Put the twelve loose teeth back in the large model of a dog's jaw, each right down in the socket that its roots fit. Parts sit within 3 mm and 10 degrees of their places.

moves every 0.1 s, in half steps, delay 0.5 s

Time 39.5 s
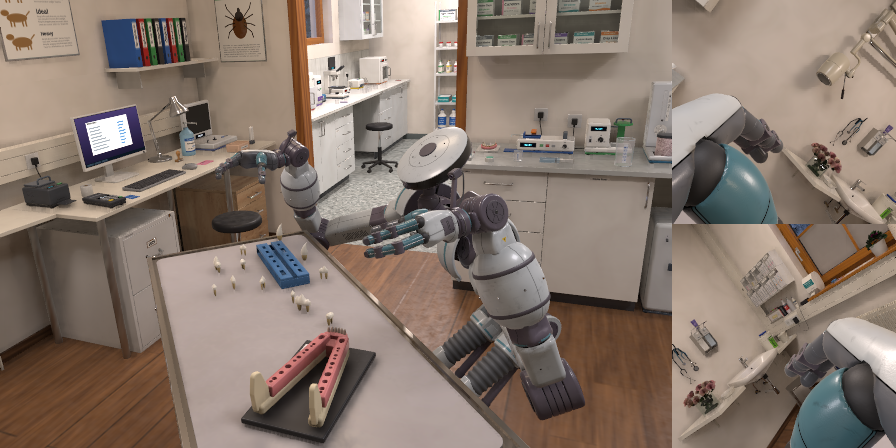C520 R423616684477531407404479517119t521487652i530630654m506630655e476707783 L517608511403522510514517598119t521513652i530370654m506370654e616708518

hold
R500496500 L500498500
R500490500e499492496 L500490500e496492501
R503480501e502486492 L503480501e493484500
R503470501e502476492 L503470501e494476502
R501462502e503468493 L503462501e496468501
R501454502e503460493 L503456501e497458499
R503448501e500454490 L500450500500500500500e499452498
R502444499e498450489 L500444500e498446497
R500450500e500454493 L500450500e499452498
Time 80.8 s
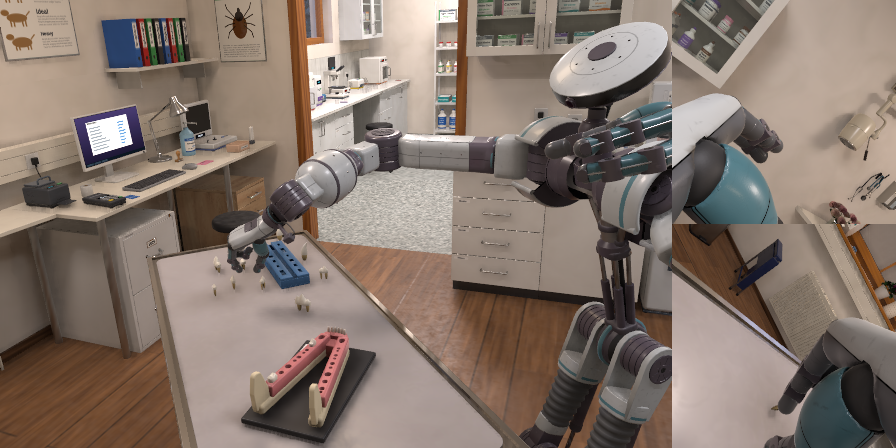C520 R435659602488592538401490493014t521534654i523582655m508554592e537598676 L564541394403521511515517597119t521514652i530370654m506370654e654645407

R473508620502478503500e543502548
R478520607502480503500
R481532586502484503500
R484546565501488502500
R489556541501494502500
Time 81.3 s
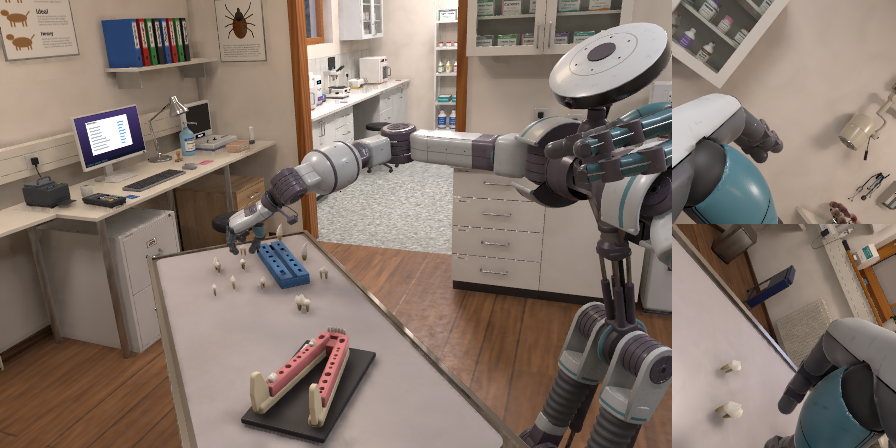C520 R426659637478590539405490471014t521534654i523582655m508554592e551599697 L564541394403521511515517597119t521514652i530370654m506370654e654645407

R493548522501496502500
R499536506
R500520500
R500510500
hold
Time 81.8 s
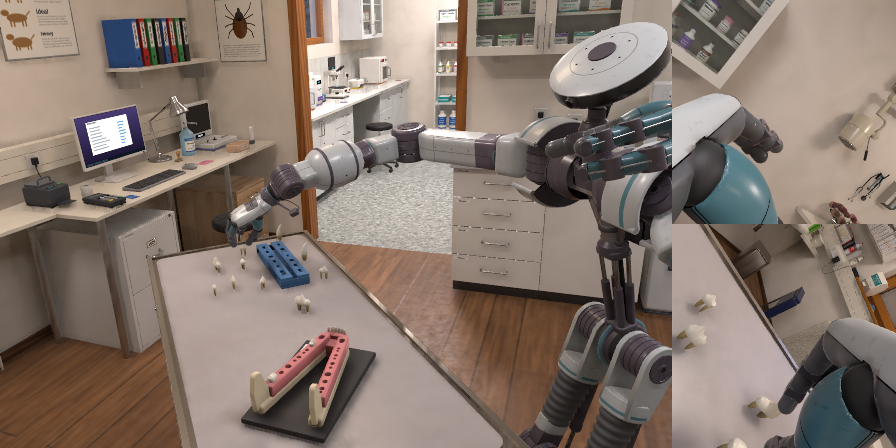C520 R420666662471588537411489455014t521534654i523582655m508554592e560601706 L564541394403522511515517597119t521514652i530370654m506370654e654645407

R500500500
hold
hold
R500502500
R500506500
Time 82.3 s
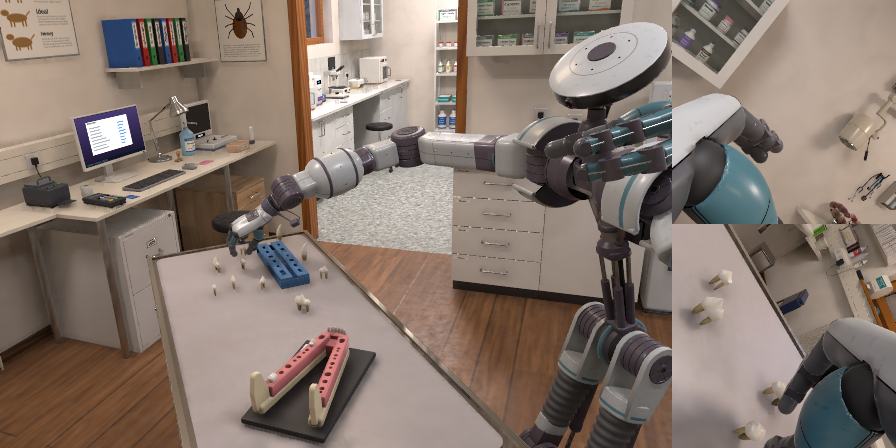C520 R420674665469588537412489454014t521534654i523582655m508554592e560604706 L564541394403522511515517597119t521514652i530370654m506370654e654645407

R500516500
R500522500e498500497
R500526500
R500524500t500503500i500497500
R502520499t500506500i501494500
R500510500t500506500i501494500
Rt500506500i501494500
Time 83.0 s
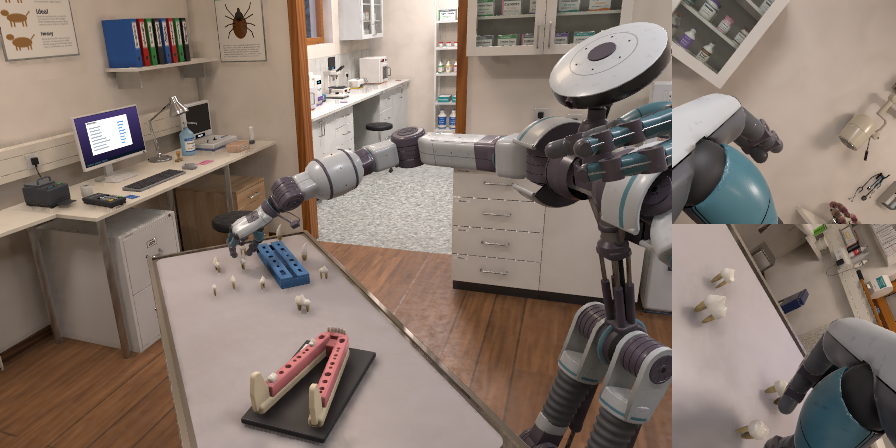C520 R420676665469588537412489454014t521534654i523582655m508554592e560605706 L564541394403522511515517597119t521514652i530370654m506370654e654645407

R501504502t500505500i501494500
Rt500505500i501494500
Rt500503499i500496499
Rt501507497i501492497m500500497
Rt501511496i501489496m500499496
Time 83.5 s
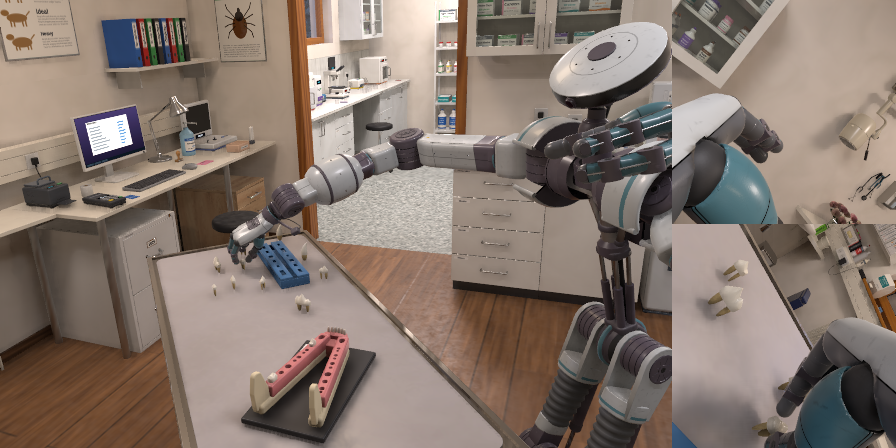C520 R419681665469588537412489454005t522540654i524576655m508554592e559606705 L564541394403522511515517597119t521514652i530370654m506370654e654645407

hold
R500500500m500500496
R500498500m500500496
R500494500m500500496
R500484500m500500496
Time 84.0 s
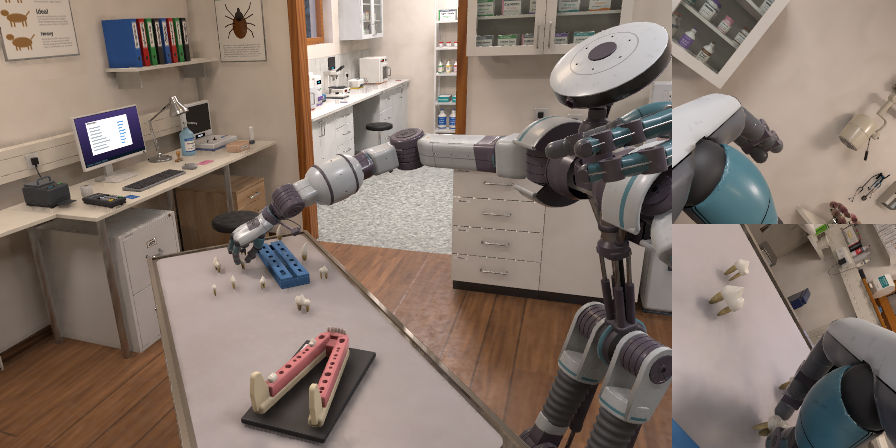C520 R420681665469588537412489454002t522542653i524573655m508554591e559606705 L564541394403522511515517597119t521514652i530370654m506370654e654645407

R500472500
R500464500m500500496
R500464500
R499470498m500501497
R499478498
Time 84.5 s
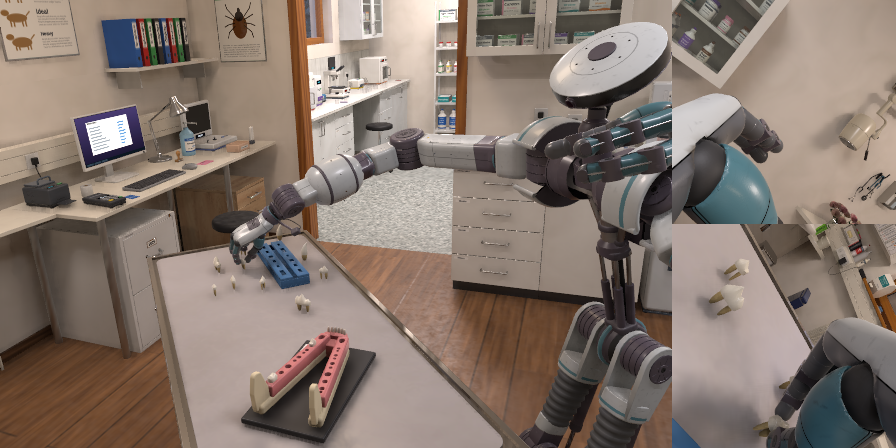C520 R420681665469588537412489454001t521542653i524573655m508554585e559606705 L564541394403522511515517597119t521514652i530370654m506370654e654645407

R500488500
R500496500
hold
hold
R503490493
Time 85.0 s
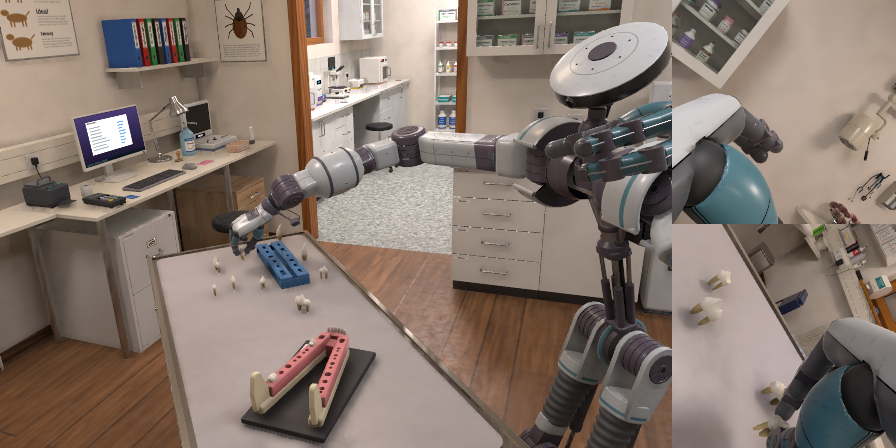C520 R420673665469588537412488454001t521542653i524573655m509554580e560603706 L564541394403522511515517597119t521514652i530370654m506370654e654645407

R504478485500502500500
R512456468500504500500e500480500
R518442449500506500500
R526444424500508500500
R533462403500512500500
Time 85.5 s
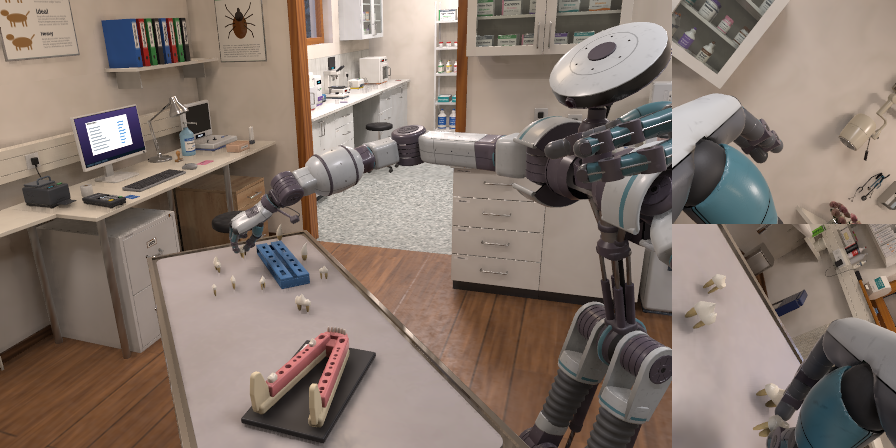C520 R420671665469588537412489454002t521542653i524573655m509555579e560603706 L564541394403522511515517597119t521514652i530370654m506370654e654645407

R539484386500514500500e471494471
R542496377500516500500e464494462
R545500370500516500500e453496449
R545498370500516500500e451498442
R547502371500516500500e448500434
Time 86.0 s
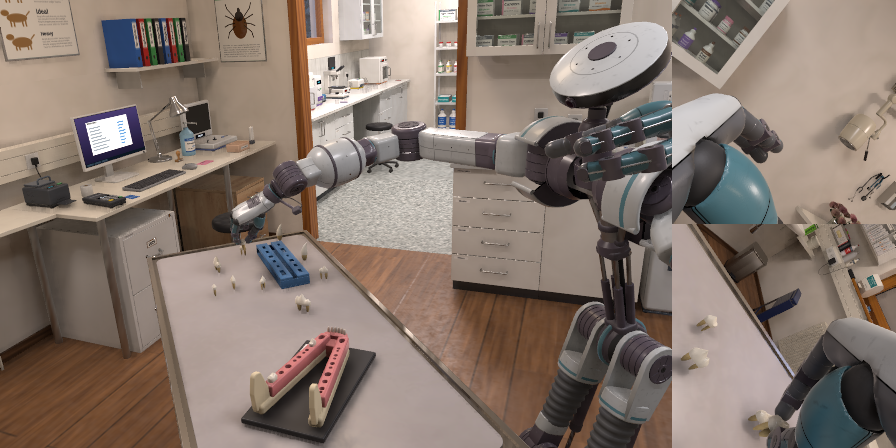C520 R425659652471588538410488458002t521542653i524573655m509555579e560599706 L564541394403522511515517597119t521514652i530370654m506370654e654645407

R546498369501516502500e446500425
R546500369503516501500e442500416
R545504367502516499500e443502406
R543504369500516500500e446502399
R543498369500516500500e448500392
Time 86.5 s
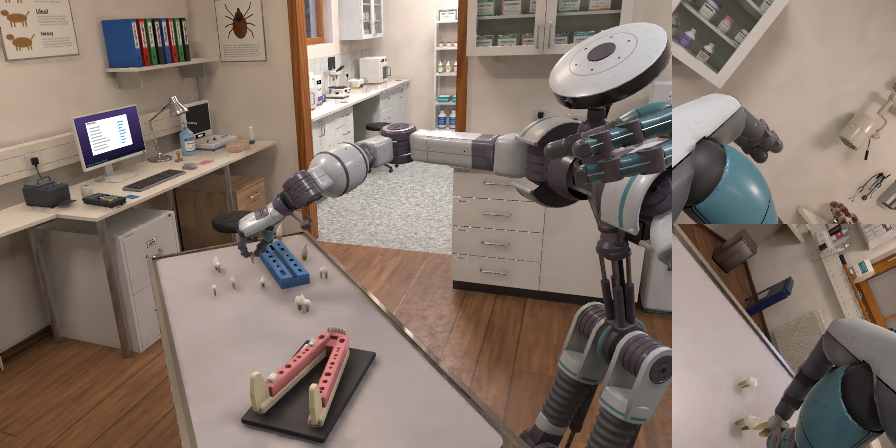C520 R436658620476588541405487472002t521542653i524573655m509555579e550599695 L564541394403522511515517597119t521514652i530370654m506370654e654645407

R547502371502514499500e451504386
R546502369503514501500e456506380
R546498369501516502500e465504374
R546502369500516500500e470506368
R545502370501516502500e476508366
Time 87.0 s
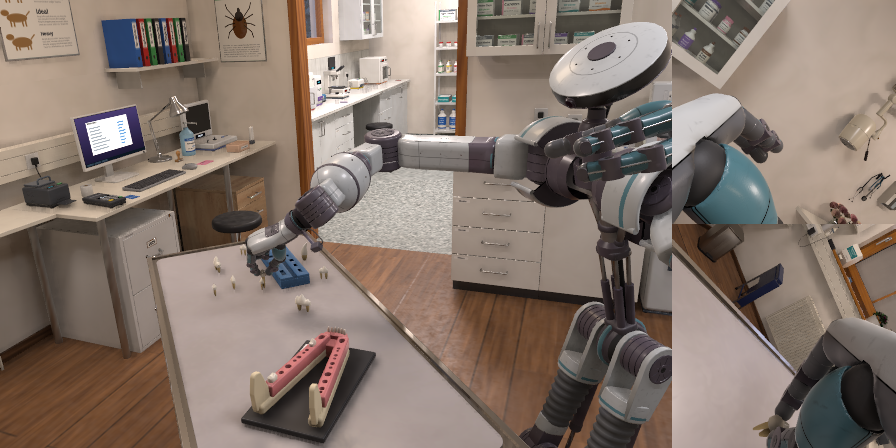C520 R448657585480588544402485486002t521542653i524573655m509555579e536599673 L564541394403522511515517597119t521514652i530370654m506370654e654645407

R545500370501516502500e484510363
R547500371501516502500e493510362
R547498371501514502500e503510360
R547502371501514502500e511500357
R546500372501514502500e521474353
